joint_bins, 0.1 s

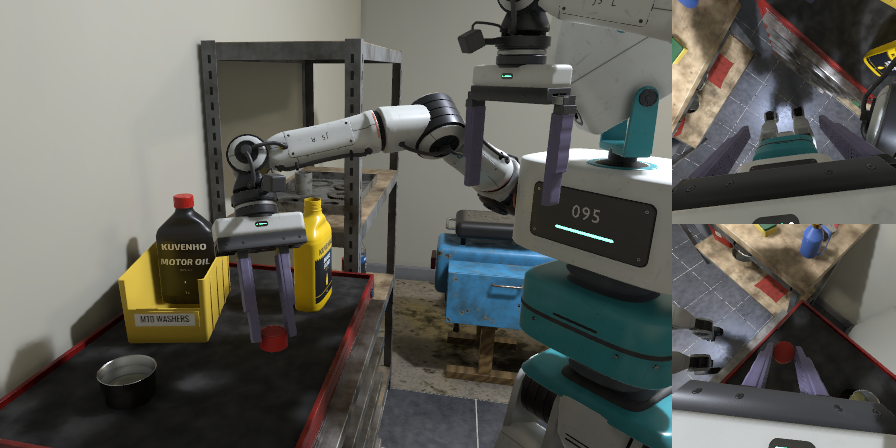R joints 122 -15 140 56 70 85 75, 623 -151 116, 10 47 -88, 98 -19 1, 39. L joints 144 6 -92 79 143 -102 78, 304 -27 312, 0 0 -100, 0 -100 0, 128. Torso joints 375. Camera 898 460 473, -51 -81 -29, -85 53 0

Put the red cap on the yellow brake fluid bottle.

138 129 124 144 127 133 118 0 128 128 128 128 128 128 128 255 128
